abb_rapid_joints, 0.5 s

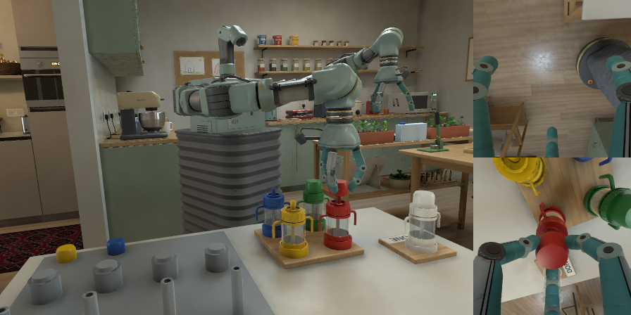R joints 89 24 -82 61 -134 117 78, 631 -194 170, 0 0 -100, -17 99 0, 37, tips 0 -26 146, 23 13 146, -24 14 146. L joints 117 48 -101 82 -119 128 -101, 526 340 336, 0 0 -100, 0 -100 0, 142, tips 0 82 147, 71 -41 147, -71 -41 147. Torso joints 327. Base. Camera 1006 -870 373, -72 67 -17, 68 73 -4
T_ROB_R: MoveAbsJ [88.5,23.8,-82.4,61.1,-134.2,117.2,77.8], vmax, fine, tool0;
T_ROB_R: g_MoveTo 37.0;
T_ROB_R: Set_thumb [0.0,-26.1,146.2];
T_ROB_R: Set_index [22.6,13.3,145.7];
T_ROB_R: Set_middle [-23.6,13.6,145.9];
T_ROB_L: MoveAbsJ [117.2,47.7,-100.6,81.8,-118.9,127.7,-101.4], vmax, fine, tool0;
T_ROB_L: g_MoveTo 142.1;
T_ROB_L: Set_thumb [0.0,82.0,146.6];
T_ROB_L: Set_index [71.1,-41.0,146.5];
T_ROB_L: Set_middle [-71.1,-41.0,146.5];
Set_torso [326.7];
Set_base [0.0,0.0,0.0];

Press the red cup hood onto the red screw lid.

T_ROB_R: MoveAbsJ [87.4,24.0,-82.2,61.3,-134.4,116.2,78.3], vmax, fine, tool0;
T_ROB_R: g_MoveTo 21.4;
T_ROB_R: Set_thumb [0.0,6.2,127.7];
T_ROB_R: Set_index [-14.8,-8.3,117.0];
T_ROB_R: Set_middle [15.7,-9.9,115.6];
